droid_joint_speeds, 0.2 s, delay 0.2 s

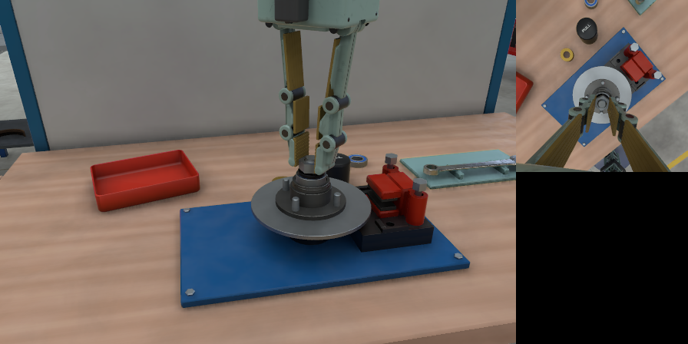R joints 36 38 102 0 41 -167, 651 -456 144, 0 0 -100, -77 -64 0, 28. Torso joints 145. Camera 144 -305 372, 89 -14 -44, -16 -99 -3

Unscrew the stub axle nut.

[0.00, 0.00, 0.00, 0.00, 0.00, 0.11, 0.76, 0.000]
